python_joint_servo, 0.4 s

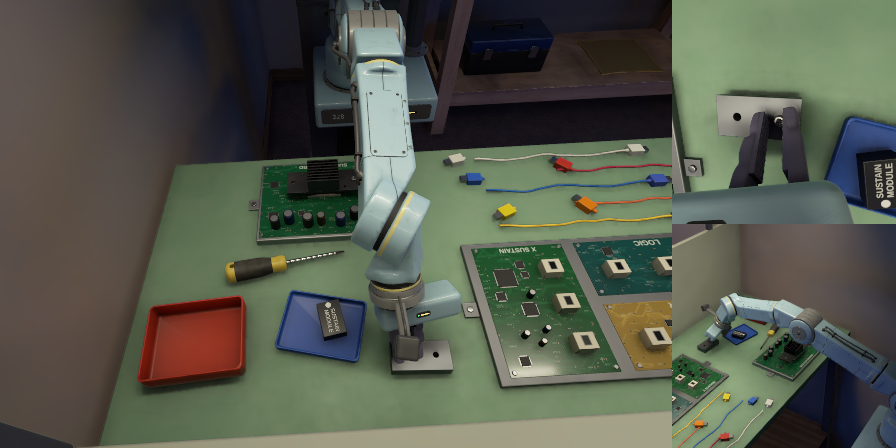R joints 0 67 -3 36 -4 55 149, 868 5 34, 49 9 -86, 18 -98 0, 15. Torso joints 463. Camera 1055 -79 570, -61 1 -79, 5 100 -3
arm.servo_j([0.005, 1.171, -0.044, 0.632, -0.070, 0.966, 2.597])
arm.gripper.move(0.015)
torso.move(0.463)

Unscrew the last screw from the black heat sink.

arm.servo_j([0.007, 1.166, -0.047, 0.621, -0.074, 0.986, 2.590])
